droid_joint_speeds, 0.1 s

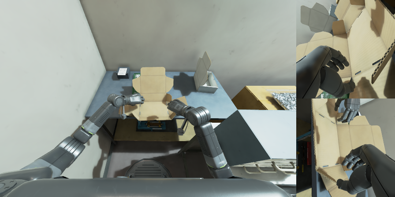R joints 1 16 -12 126 18 -73 -36, 418 -171 120, 40 -23 -89, 64 77 9, 35, tips 15 22 125, 21 72 125, 4 72 125, -12 73 122, -27 75 109. L joints 28 23 -36 89 52 -49 -56, 526 80 57, 46 -2 -89, -23 96 -14, 39, tips 15 -20 124, 21 -74 126, 4 -74 125, -13 -75 121, -27 -77 110. Torso joints 397. Base. Head 0 50. Camera 67 1 664, 64 0 -77, 0 -100 0

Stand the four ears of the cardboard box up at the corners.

[-0.08, 0.02, -0.03, -0.01, -0.04, 0.15, -0.03, 0.64, 0.000, 0.000, 0.000, 0.000, 0.000, 0.000, 0.000, 0.000, 0.000, 0.000, 0.000, 0.000, 0.000, 0.000, 0.000, 0.32, 0.02, -0.09, -0.61, 1.18, -0.10, -1.35, 0.59, 0.000, 0.000, 0.000, 0.000, 0.000, 0.000, 0.000, 0.000, 0.000, 0.000, 0.000, 0.000, 0.000, 0.000, 0.000, 0.000, 0.000, 0.000, 0.00, 0.00, 0.00]
